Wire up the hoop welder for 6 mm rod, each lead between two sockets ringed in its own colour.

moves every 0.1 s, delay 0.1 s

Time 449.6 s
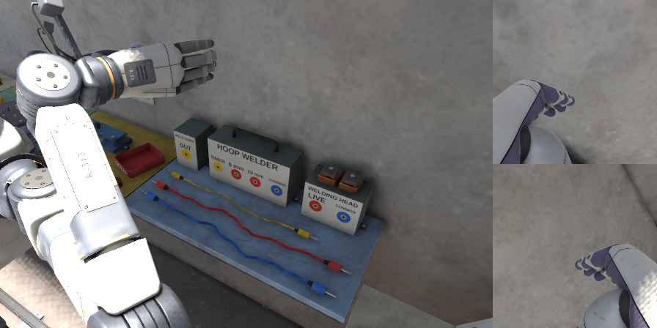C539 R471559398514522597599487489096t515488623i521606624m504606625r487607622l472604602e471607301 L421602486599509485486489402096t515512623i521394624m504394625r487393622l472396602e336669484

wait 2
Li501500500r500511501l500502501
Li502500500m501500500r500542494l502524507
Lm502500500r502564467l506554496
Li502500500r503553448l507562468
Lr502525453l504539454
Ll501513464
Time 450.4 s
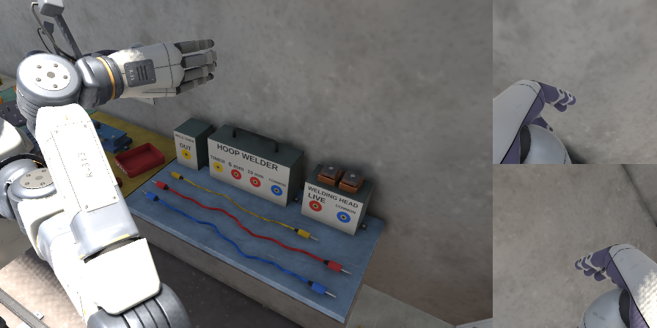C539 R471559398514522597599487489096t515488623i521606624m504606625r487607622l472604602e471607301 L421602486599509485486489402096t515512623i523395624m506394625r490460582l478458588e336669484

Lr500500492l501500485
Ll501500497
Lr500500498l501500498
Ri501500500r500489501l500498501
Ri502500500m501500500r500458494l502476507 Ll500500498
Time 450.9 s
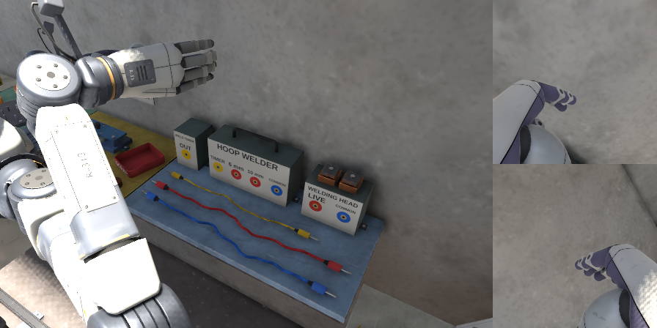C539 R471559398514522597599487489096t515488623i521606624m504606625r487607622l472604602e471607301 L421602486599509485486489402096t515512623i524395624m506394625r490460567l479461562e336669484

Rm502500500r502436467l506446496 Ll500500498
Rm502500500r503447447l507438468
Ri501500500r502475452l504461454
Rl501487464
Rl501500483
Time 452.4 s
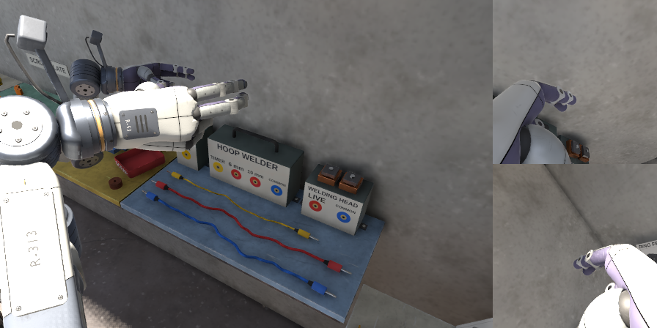C539 R486559357539522589592487463096t515488623i524605624m506606625r490540567l479539560e460607265 L462602456591509460461489409096t515512623i524395624m506394625r490460566l478461560e379669477

B501496488
hold
hold
hold
hold
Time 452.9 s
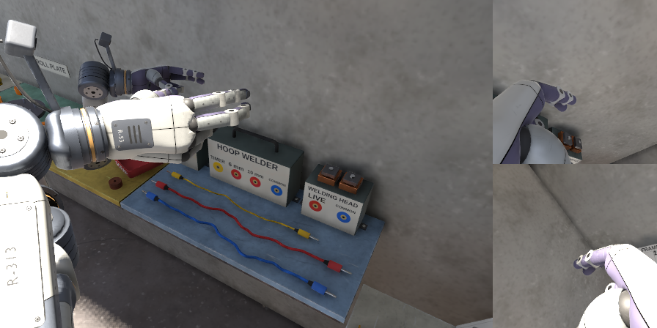C539 R486559356541522589591487461096t515488623i524605624m506606625r490540567l479539560e459607262 L464602455590509458459489410096t515512623i524395624m506394625r490460566l478461560e382669477

hold
hold
hold
R500500502t500501500i500499500m500499500 Lt500499500i500501500m500501500
R505503505497499499500t500512501i500485501m500488500 L499502501502501502500t500488501i500515501m500512500
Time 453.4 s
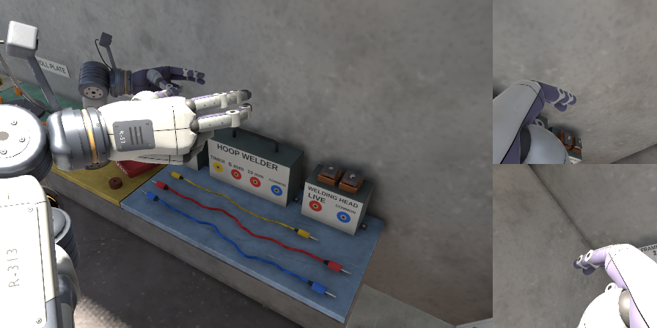C539 R486559355541522588591487461096t515488623i524605624m506606625r490540567l479539560e459607263 L464602454590509458459489410096t515512623i524395624m506394625r490460566l478461560e382669477

R513507511493497498500i500485501 L498504502506502504500
R524512521487494495500t500514501i500487500m500488500 L496508505511503508500t500486501i500513500m500512500
R533517531482492493500t500511500i500489500m500488500 L493511508515504511500t500488500i500511500m500512500
R540522536478490492500t500512500i500488500m500488500 L491514510517505513500t500487500i500512500m500512500
R543524538477489491500t500513500i500488500m500488500 L491515510518506513500t500487500i500512500m500512500
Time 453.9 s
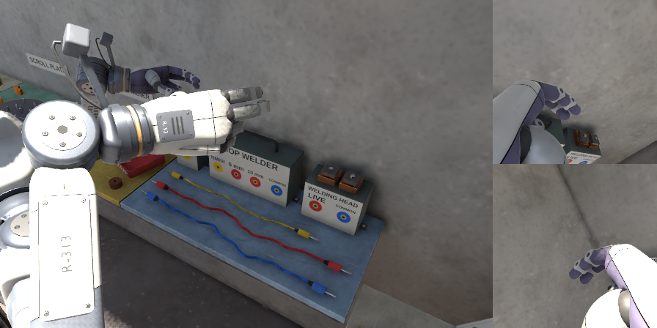C539 R496565364535537586593474473067t515505624i524586625m506589625r490540567l479539560e464607265 L462606456586526457455498411067t515494624i524414625m506411625r490460566l478461560e378666482

R543526536477487491500t500512500i500488500m500488500 L491516509519506514500t500488500i500512500m500512500
R543527534477486490500t500511500i500490500m500488500 L491515508520506514500t500490500i500510500m500512500
R543528530478485490500t500509500i500495500m500489500 L490515509520506515500t500491500i500505500m500510500
R542529528480483490500t500502500i500497500m500495500 L490516509519506515500t500498500i500503500m501505500
R539531524481482490500t500503500m500497500 L489517509519506515500t500497500m501503500
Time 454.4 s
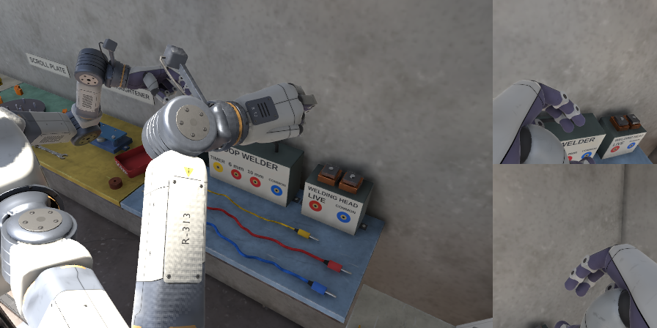C539 R517579381524564573589455510034t515521624i524571625m506571625r490540567l479539560e478609275 L457615461571559463445515418034t515478624i524429625m506429625r490460566l478461560e370657492

R537532521482481490500i500498500 L489518509519507514500i500502500
R534534517483480490500t501510498i500494499m500495498r500501498l500500498 L489518509519507514500t501491498i499506499m500505498r500499498l501500498e484482513
R532537514484480490500t500503499i500498499m500498499r500501499l501500500 L488519509519506514500t500497499i500502499m500502499r500499500l500500499
R530540511484479489500t499500500i500501500m500501500l500500501 L487519510520506515500t499500500i500499500m500499500
R527542509484479488500t499497501r500500501l500500501 L487520510520506515500t499503501r500500501
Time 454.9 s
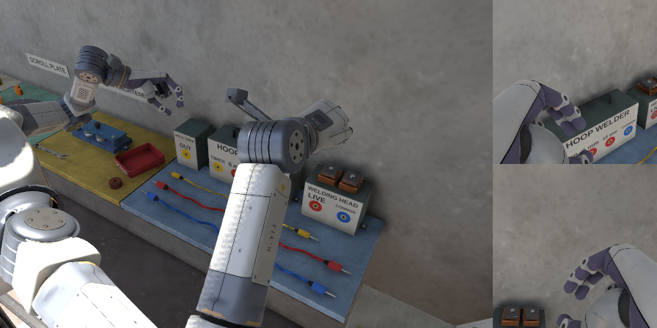C539 R536599390513582556567451556026t515526624i524567625m506568624r490541565l479539559e487616284 L449626467548586483430526433026t515474623i524433625m507432624r490459566l478461559e361647499

R525545508485479487500t500498501 L486522511519506515500
R522547508485480486500 L486523510519506514500
R520550509486480485500 L484525511519506514500
R518550509486481484500 L483527511519507514500
R518553510485481483500 L482530512519507515500
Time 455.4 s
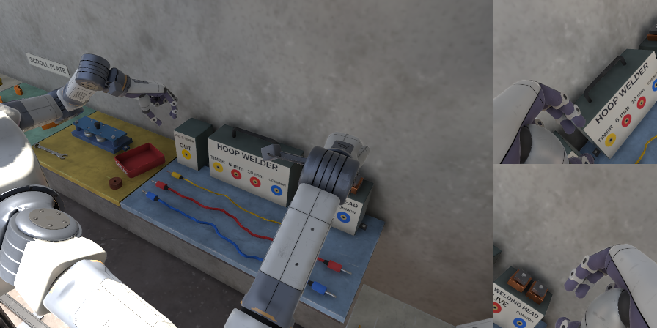C539 R547623394517591539531458585030t515524624i524569625m506570625r490540566l478539560e492623291 L441639474525596510417526450030t515476624i524431625m507430625r490459566l478461559e354643502

R517553510485482482500 L482531512519506515500
R516555512486483481500 L483533511519506514500
R515555512486484480500e506516516 L484534510519507514500
R514553513487485481500e506513516 L485533509518507514500
R513548512488487482500e505514516 L486530508517506513500
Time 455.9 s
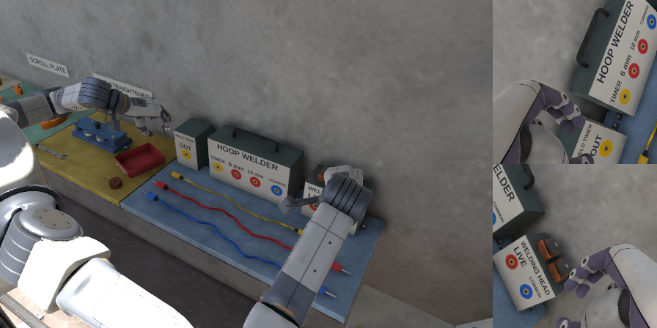C539 R556650399537590524494476597030t515524624i524569625m506570625r490540566l478539560e496631300 L432655480504592540407518468030t515476624i524431625m507430625r490459566l478461559e346643502

R509537510491491486500 L490523505513504509500
R506526507493494490500 L494515503508503506500
R503512503497497495500 L497507501504501503500
hold
hold
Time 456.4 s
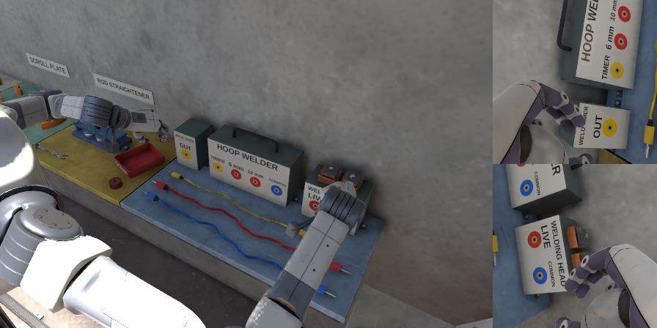C539 R559662402548586520482488597030t515524624i524569625m506570625r490540566l478539560e496636304 L429661482497586552404513474030t515476624i524431625m507430625r490459566l478461559e344644502

R500499500500500500500
hold
R500503500500502500500 L501503501500499500500
R500508501500505500500 L501508501500496500500
R501516501500509500500 L501516501500491500500
R501523502500513500500 L502524501500486500500
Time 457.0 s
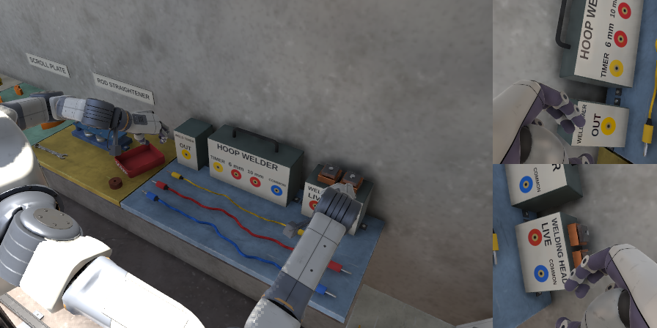C539 R559665402549586517488488598030t515524624i524569625m506570625r490540566l478539560e496636304 L429664482494586551406513469030t515476624i524431625m507430625r490459566l478461559e346646501

R501529503500517500500 L503529502500482500500
R501531504500518500500 L503531502500481500500e520519490
R501531504500518500500 L503531502500481500500e519518490
R501530503500518500500 L502531502500481500500
R501529503500518499500 L503530500500482500500e522500497
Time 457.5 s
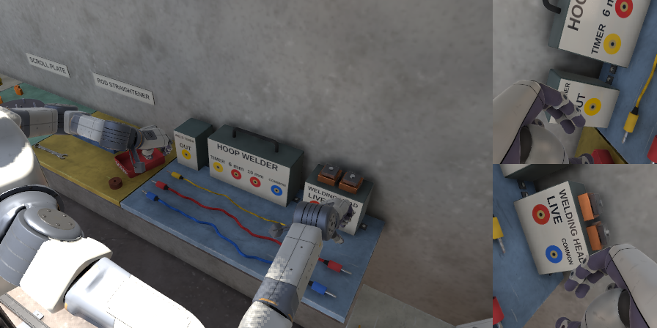C539 R560678403551586503514488598030t515524624i524569625m506570625r490540566l478539560e495640305 L429678483480586547419513443030t515476624i524431625m507430625r490459566l478461559e353653497

R502528503500517499500 L503528500500483500500e528470510
R502527503500516500500 L503527503500484500500e532454515
R502528503500517500500 L502528504500483500500e532461509
R501527503500516499500 L501527504500483500500e530475501
R501522502500513499500 L501521502500486500500e523487497
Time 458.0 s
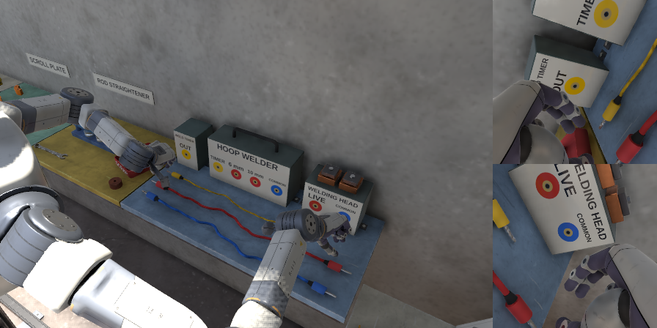C539 R560693404550586487544488589030t515524624i524569625m506570625r490540566l478539560e493653313 L430694484466586539441513420030t515476624i524431625m507430625r490459566l478461559e370641499

R501515501500509500500 L500515501499490500500e515495496
R500508501500505500500 L500508500499495500500e507498498
hold
hold
L500500500500500500500
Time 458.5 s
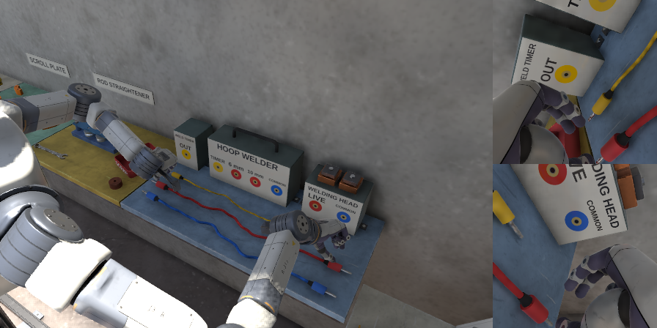C539 R561698404549585483552487585030t515524624i524569625m506570625r490540566l478539560e492656316 L430698484463586535448512415030t515476624i524431625m507430625r490459566l478461559e374639499

hold
R500504500 L500504500
R500510500 L499510500
R500519500 L499518500
R500524500 L499524500
R499525500 L499525499
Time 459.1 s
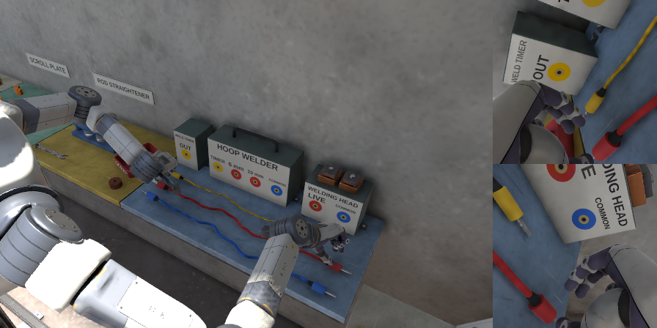C539 R561704404549585483552487585030t515524624i524569625m506570625r490540566l478539560e491659316 L430704484462586535448512415030t515476624i524431625m507430625r490459566l478461559e373643498

R499522500 L499522500
R500516500 L499516500
R500511500 L500510500
R500506500 L500505499
L500502500
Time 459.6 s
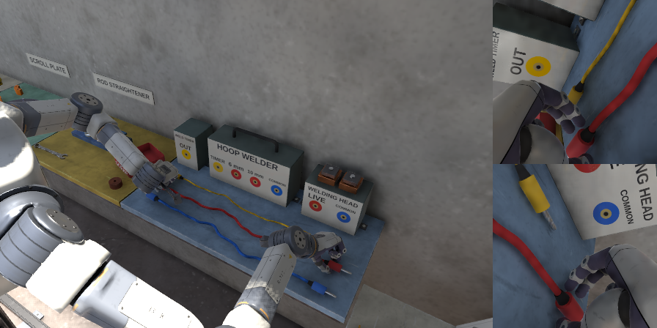C539 R560711404549585483552487585030t515525624i524569625m506570625r490540566l478539560e489662318 L429711484463586535448512415030t515476624i524431625m507430625r490459566l478461559e373646496

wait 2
Rt500505500i500492500m500492500 Lt501491500i500508500m500508500
Ri500489500m500489500 Lt501496500i500501500m500501500l501500500
Rt500505500i500493500 Lt502487497i499506498m499505498r500500498l501500499
Rt501505500i500495500 Lt502479493i499510497m499509496r500500497l501500497
Rt501508498i499497499m500499499r500500499 Lt502478492i499511497m499511496
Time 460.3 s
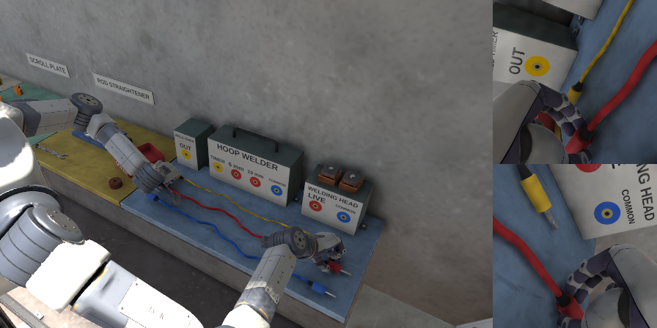C539 R560711404549585483552487585018t514528625i524562626m506561626r490540566l478539560e489662318 L429711484463586535448512415020t515470624i524434625m507434625r490459566l479461559e373646496

Rt502518494i499493497m500495496r500500497l501501498 Lt501486496i499509498m500508498r500500497
Rt503524491i498489495m500491495 Lt501485495r500500497l501499497
Rt502517495i499491497m500493497r500500497l501501497
R500498500t501515495r500500497 L500497500t502484495i499509498r500500497
R500490500499499500500m499492497l500500498e505492498 L500490500500501500500t502483494r500499497l500500498e502492502
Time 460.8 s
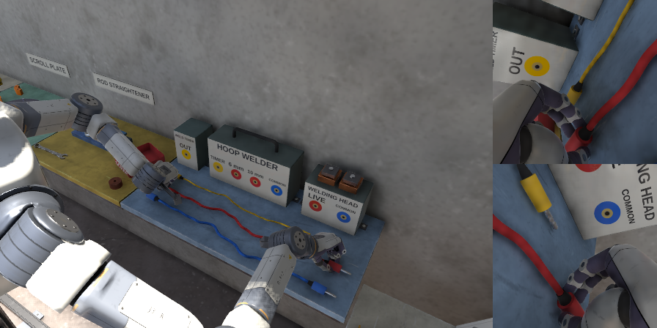C539 R560711404549585483552487585016t515531624i524562625m507562625r490540563l479540557e489662317 L429711484463586535448512415016t515467623i524436625m506436624r490460561l479460554e373646496

R500479500499498500500r500500497l500500498 L500480500500502501500
R500465500499497500500 L500468499500503501500
R499456501498495500500r500501497l500501498 L501458499500504501500t502482494i498510497m499508497r500499498l500499498
R498451502497492499500t502518494i498490496l500501498 L504453498500507501500t502481493i498511496m499509496e501470509
R496453505495489499500t502520493i498489496m500491496r500501497l500501498 L508454497499510502500t502479492i498512496m499510496e507458508
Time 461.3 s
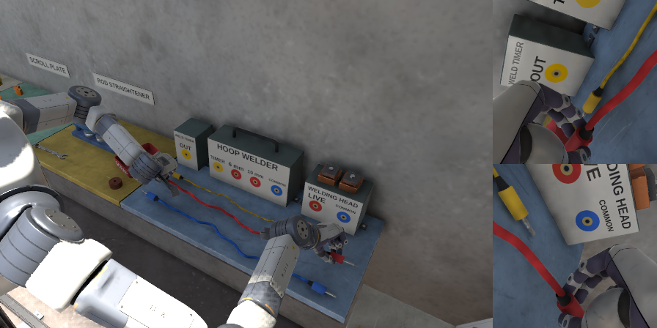C539 R560699404550585483548489587016t515531624i524562625m506562625r490540560l479540554e492656315 L430700484463585537445512417016t515467623i524436625m506436624r490459558l479460552e373640499

R494462508494486499500t503523492i498487495m500489495l500501498 L515461494499514503500m500510496r499499499l500499499e512451506
R492473511493483499500r500501498l500501498 L521471492499517504500e513458502
R491483512493481498500 L525481491499519504500
R491490513493481498500i497488496r500501499 L526489490499519504500
R490496513492481499500 L526495490499520503500
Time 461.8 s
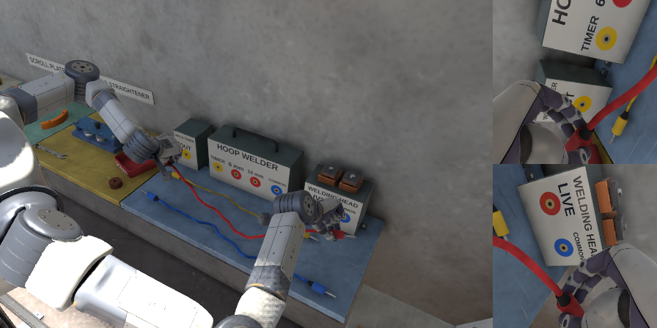C539 R557682409557582489521499598015t515531624i525561625m507561625r490542556l478542551e497646315 L439682481470584545424507436015t515467623i524436625m506437624r489457556l478458551e378620500

R490499513492481499500 L526499491499520503500
R490501513492481499500 L526500491499520503500
R490500513493481498500 L526500491499519503500
R490500513493481498500 L526500490498519503500
R490500513493481498500 L526500491498519503500
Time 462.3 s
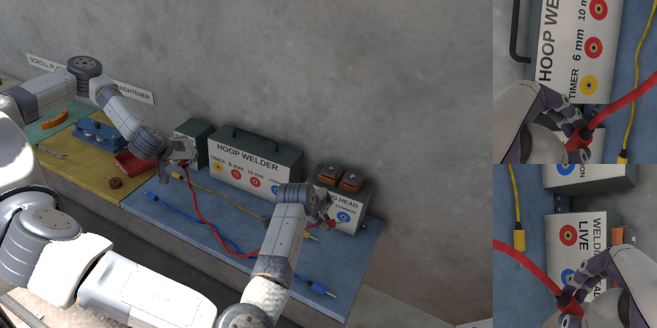C539 R552681416561579497489512599015t515531624i524561625m507561625r490542556l478542551e499643318 L452681477481583552406501465015t515467623i524436625m506436624r489457556l478458551e382618499

R490501513492482499500 L526500491499519503500
R491500513492482499500 L526499491499519503500
R491500514493481499500 L526499491499520503500
R491500513493481498500 L526500491498520503500
R491501513493481498500 L525501492498519504500
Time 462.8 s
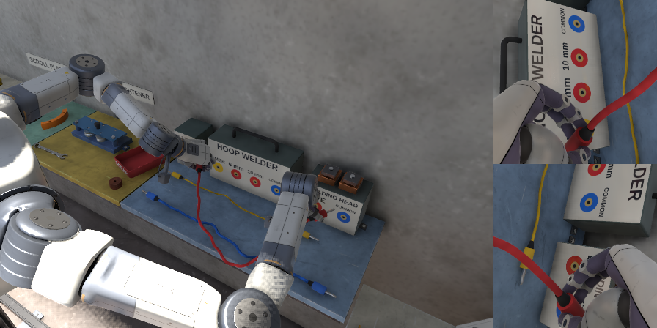C539 R548681423563578508459525588015t515531624i524561625m507561625r490542556l478542551e501642325 L466681472494583555400494497015t515467623i524436625m506436624r489457556l478458551e384616498

R491503513492481498500 L525503493499519504500
R493507513492482498500 L524508495499519503500
R495513513492482498500 L523514497499520503500
R497521514492482499500 L520521500498519503500e505504497
R499526514493482499500 L516526503498518503500
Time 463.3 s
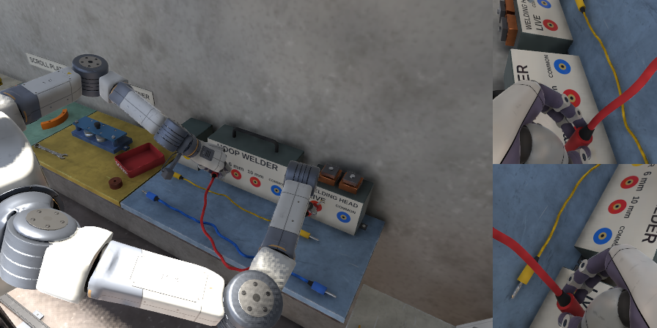C539 R544684429562577517437536569015t515531624i523561625m507561625r490542556l478542551e502642332 L477684469505584554404488527015t515467623i524436625m506437624r489457556l478458551e387616496

R502529512494485499500 L512529506499515502500
R503529508495488499500 L508528507499512502500
R503523506496492499500 L504521505499508501500
R502515504498495499500 L502514503500504501500
L500507502500502500500
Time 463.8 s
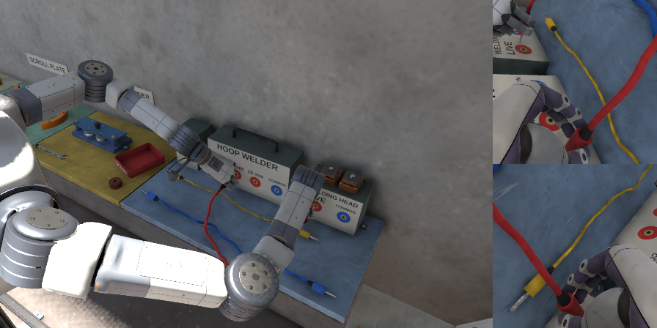C539 R545698435558578523423543547015t515531624i523561625m507561625r490542556l478542551e501646344 L484698472514585550415485550015t515467623i524436625m506437624r489457556l478458551e389621495

L500502500
hold
hold
R500501502 L500499503499500501500
R501502503t504533485i497483493m499485493 L501499506t504470486i497518493m499514494
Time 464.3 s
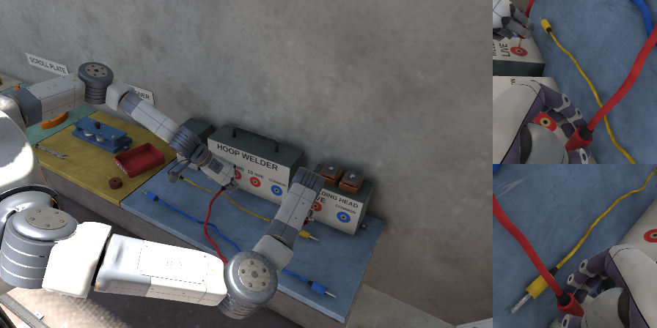C539 R545699435558578524423544546015t515531624i523561625m507561625r490542556l478542551e501646344 L484699472515586550415485551015t515467623i524436625m506437624r489457556l478458551e389621495

R502501505t504535484i497482493m499484493r499501500 L502499507t504467484i497519492m499515493
R502500505t505536483i497480492m499483492 L502500506499500500500t504466484i497520492m499517493
R502499505i497479492m498482492 L503500504
R502500504 L503500504
R502500504 L502500504
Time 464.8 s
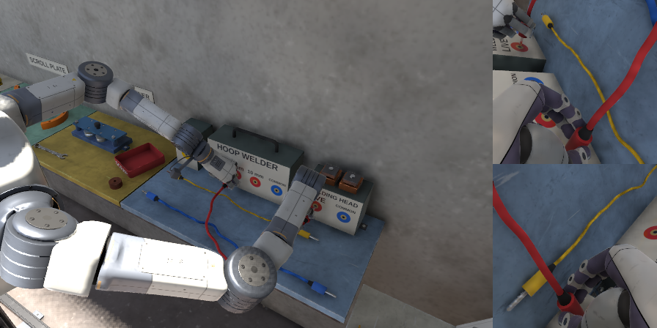C539 R546699438558578524423544546014t515531624i522562626m504560625r489543556l478542551e500646347 L485699475514586548415485551015t515467624i523436625m506437624r489457556l478458551e389621495

R502500504t504535483m501484492 L502500504
Rt503534484i499479491m502485493
R503499503t502533485m501486493
hold
Rt501532486i498481492
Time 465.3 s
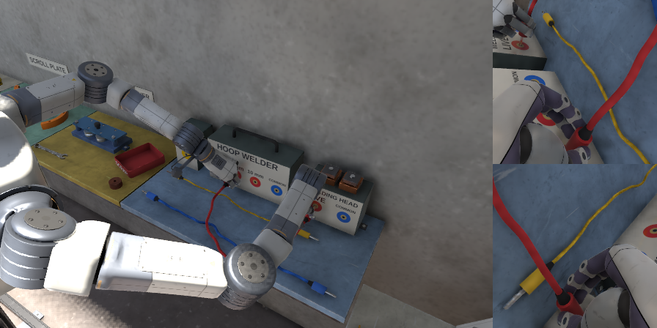C539 R547699439558578524423544546014t515531624i523561625m506561625r489543556l478542551e500646349 L486699476514586548415485551015t515467624i523436625m506437624r489457556l478458551e389621495

Rt502531487i498482493
hold
R500500501t502530488i496484494m499486494 L501499502
R502500504t502529488i496485494m499487494 L502500505
R503500507 L504500507
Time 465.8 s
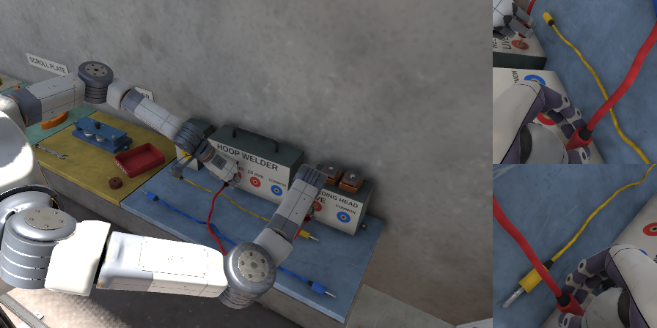C539 R547699439558578524423544546015t514531624i525561625m506561625r489543556l478542551e500646349 L486699477514586549415485551015t515467624i523436625m506437624r489457556l478458551e389621495

R504500508 L504500508500499500500
R504499508 L505499510
R505499509 L505500513501499500500
R506500510501500499500 L506500515e502495499
R505500510t503530488i496484494m500486494 L505500514501499500500
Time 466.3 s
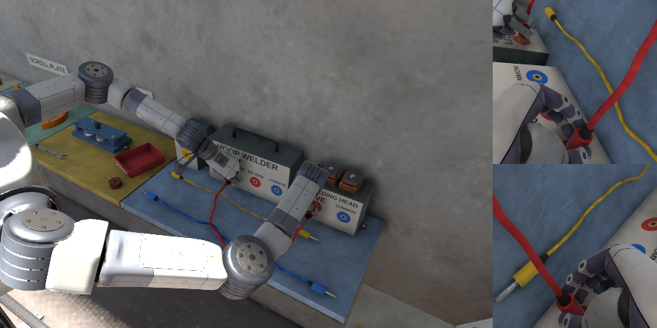C539 R549699442558578524423544546014t515531624i525561625m506561625r489543556l478542551e500645354 L488699479514586548415485551014t517467624i523436625m506438624r489457556l478458551e390620494

R505499510 L505499515
R506499511 L507500517t501466484
R507500513 L508500519t503465482i497519493
R508500513 L508500520
R507500512
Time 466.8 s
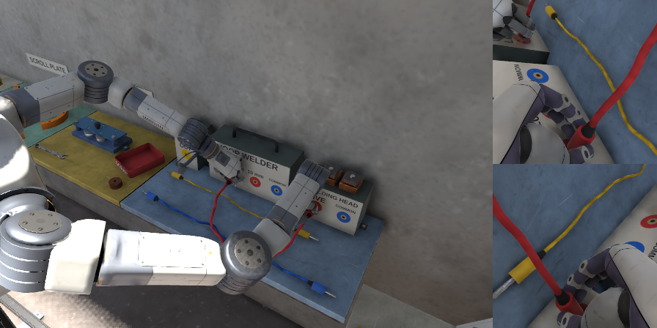C539 R550699444558577524423544546015t516531624i524561626m507561625r489543556l478542551e499645357 L489698480514586548415485551014t522466623i523436625m506438624r489457556l478458551e391620494

L506501517
R504500508
hold
Rt500529488
R504500507t500522492i498487495m498489496 L504502515t498474489i498515495m499512495
R502501503t500508498i499495499m499496499 L501502507t499491497i499505498m500504498
R500502499500500500500t500499500i500501500m500501500 L498502500501499500500t500501500i500499500m500499500
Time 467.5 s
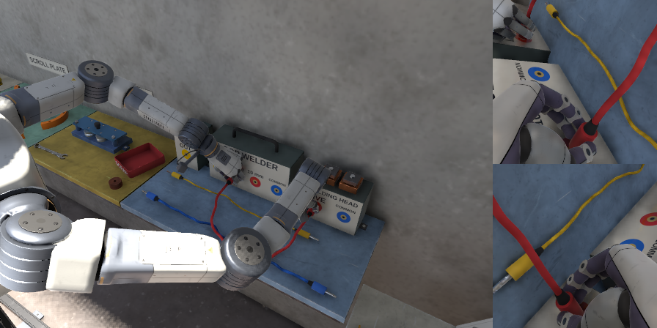C539 R550699444559577524423544546015t516531624i524562626m507561625r489543556l478542551e499645357 L489698481514586548415485551014t523466623i524435625m506437625r489457556l478458551e391620494

R499502499t500497500i500503500m501503500 L498503498t500503500i500497500m500497500
R499501499t500496500i500505500m501505500 L498502498500500500500t500503500m500497500
R499501497 L497501496
R499500495 L496501493501500499500
R498500495r500499502l500499501 L496501492i500502500
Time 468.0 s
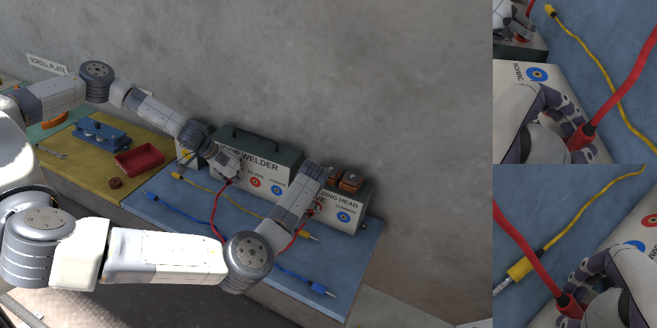C539 R549700443558577524423544546025t516526624i524567626m508566625r489543556l478542551e499645354 L487699479514586549415485551021t523469623i524432625m506434625r489457556l478458551e390620494

R498501495m499501500r500497503l501498503 L496501492t498503500m500501500r500501502l500501502
Rt499501500r500499503l501498506 L498501495t497503500i500501500
Rr500499506l500499504 Lt496503501m500500501l500501503
Ri500500499l500500502 L500500499t495502501r501503504
Rr500499504l500500502 Lt495501501r500501506l501501505
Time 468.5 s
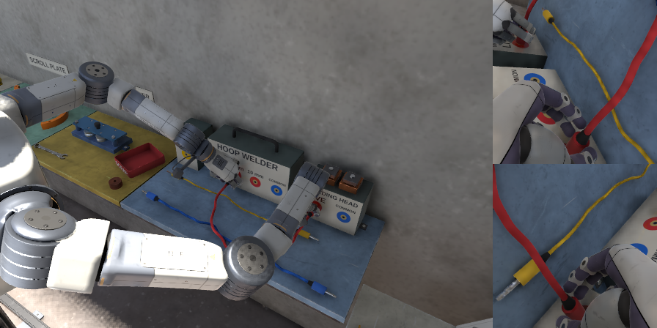C539 R549700442559577524423544546025t515527624i524567626m507567625r490541561l478540556e500646353 L486699477515585550415485551024t520472624i524433625m506434625r490458558l478460553e390621495

Rr500499503
Rt500505500i500496500m500495500r500500503l501499503 Lt498496500i500505500m500505500r500499505l501501505
Lt499495500
Rt500505500m500495500 Lt499495500i500505500m500505500
Rt500499500i500496500m500499500 Lt499496500i500506500m500500499
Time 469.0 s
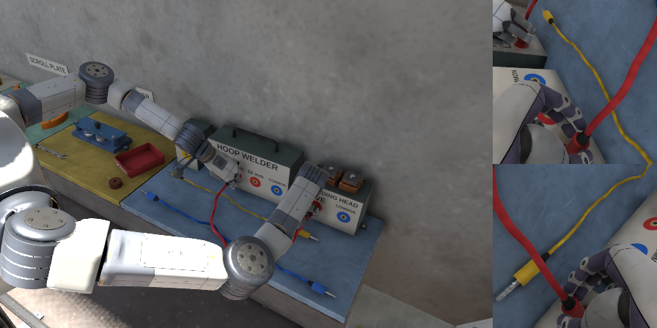C539 R549700442559577524423544546019t515530625i524564625m507564626r490540566l478539559e500646353 L486699477515586550415485551018t515470624i524437626m506437626r490460566l479461559e390621495

Ri500496500 Lt500501500i500505500
R500500500i500496500 Li500506500
Ri500495500 Lt501485495i498506497m500509497r500500499l500500499
Rt500502499i500499500m499498499 Lt503472490i497511495m500514495r500500497l500500497
Rt501516496i499494498m499492497r500500498l500500499 Lt502479493i498507496m500509497l501500497
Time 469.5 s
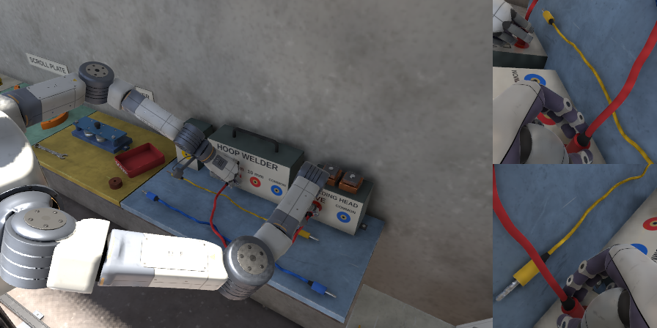C539 R549700442558577524423544546018t515528625i524559625m507564626r490540566l479539559e500646353 L486699477515586550415485551015t515470624i524442626m506437625r490459566l479461559e390621495

Rt502526491i498490495m499487494r500500497l501500497 Lt502478492i498509496m499510496r500500497
R501499502t503528490i498488495m499486494 L501500503501500500500t503475490i498512495m499512495r500500497l501499498
R503497507m499485494r500500497l501501497 L502500506t503473489i498513495m499514494l501500498
R504496510501501500500r500500497l501501498 L504500511502500499500t503469487i498515494m500515493r500500497l500500498
R506496512t503529487i497486494m500483492l501501498 L506500517502499499500t503466484i497517493m499517492r500500497l500500498
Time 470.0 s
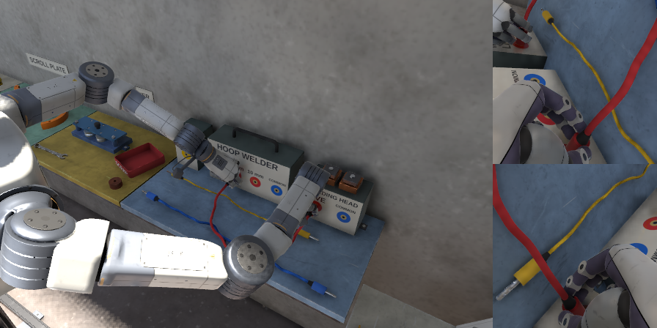C539 R549700442558578524423544546013t516532624i524557625m506563625r490540563l479539556e500646354 L486699477515585550415485551013t516467624i524441625m506438625r490460561l479460555e390621495

R507497513502500499500t503533485i496485493m499481491r500500497l500500498 L508501521t503464482i496518492m499518491l500500498
R507497513t503535483i496483492m499480490l500500498 L509501524501498500500t503464482r500499497l500499498
R506497513r500501497l500500498 L510501527e502496499
Rt503535483i496483493r500501497l500501498e501494505 L511501528l500499499e502496499
Rt502535482i494484493 L510502527502497499500e502497499
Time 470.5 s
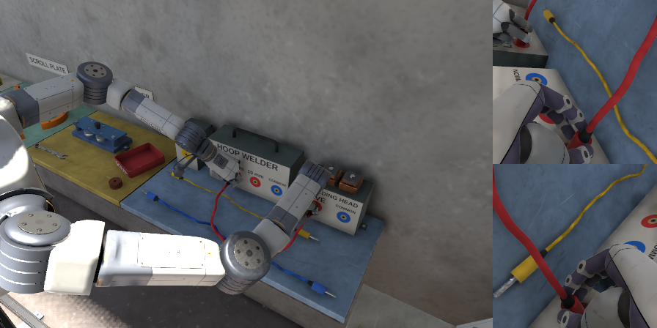C539 R550699443558578524423543546012t518533624i526557625m508563625r490540559l479540553e499645357 L487698478515585550416484551012t519467624i525440625m505438625r490459558l479460552e391621494

L508501522r499499499l500499499
Rm496480491r500501499l500501499 L508502522
hold
L508502522502498499500
Rr500501499
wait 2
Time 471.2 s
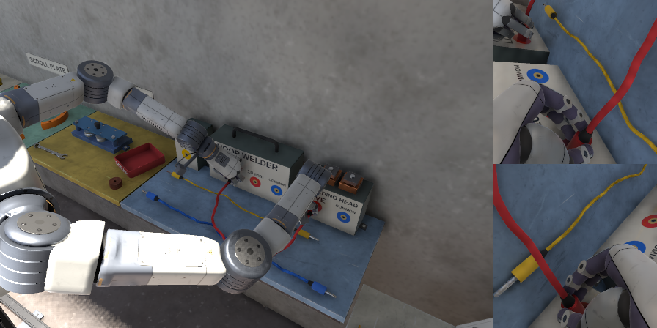C539 R550699442558578524423544546012t517534624i525558625m507564625r490542556l478542551e499644357 L488698480515585550415485551012t518467624i525440625m505438624r490458556l478459551e391620494

R504498512 L506502519
R503498510 L505502516502498499500
R502499508501501500500 L504503513
R501499506 L502503509501499499500
R500500503 L501503505
R500500501 L500503502500500500500
